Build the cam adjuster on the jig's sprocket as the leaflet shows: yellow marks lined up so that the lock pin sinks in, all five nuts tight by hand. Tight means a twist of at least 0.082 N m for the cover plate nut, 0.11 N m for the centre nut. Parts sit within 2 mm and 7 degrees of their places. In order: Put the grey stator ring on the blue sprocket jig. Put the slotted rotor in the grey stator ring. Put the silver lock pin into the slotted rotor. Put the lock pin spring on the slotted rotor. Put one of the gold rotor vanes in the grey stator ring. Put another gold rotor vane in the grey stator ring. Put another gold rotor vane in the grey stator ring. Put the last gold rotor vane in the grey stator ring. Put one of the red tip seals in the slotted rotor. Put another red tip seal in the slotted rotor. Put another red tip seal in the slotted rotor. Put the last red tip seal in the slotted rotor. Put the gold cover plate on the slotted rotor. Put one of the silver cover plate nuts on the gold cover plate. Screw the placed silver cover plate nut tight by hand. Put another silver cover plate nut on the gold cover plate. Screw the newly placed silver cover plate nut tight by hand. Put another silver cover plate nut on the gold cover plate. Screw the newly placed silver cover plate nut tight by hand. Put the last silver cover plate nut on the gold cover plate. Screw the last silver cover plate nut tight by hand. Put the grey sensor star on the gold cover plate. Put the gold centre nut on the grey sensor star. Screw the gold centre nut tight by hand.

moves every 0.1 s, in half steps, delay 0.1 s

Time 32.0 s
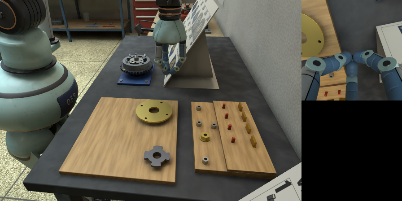C534 R512569402500600499575500567004t500491647i509506647m491506647e449447412

R425488593500504502500
R426488595502504501500
R426494595502504501500
R430504586500504502500
R448524566i498498498m502498498
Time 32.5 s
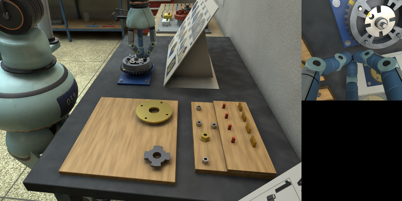C534 R491566427501600499577500564004t500491647i509506647m491506647e433439419

R467538545502502501500
R486532520
R497518507
R500508500
hold
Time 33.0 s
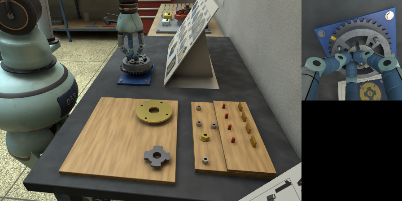C534 R483573438500600500578500562004t500491647i510505647m491505646e434440422

hold
hold
R500502500
R500506498
R500508498
R500506500500496500500
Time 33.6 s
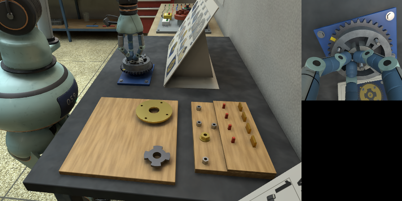C534 R483574438500600500578500562004t500491647i510505646m491505646e435440422

R502504500500484500500
R503504497500472500500
R503502495500478500500
R499500496
R496500499500514500500
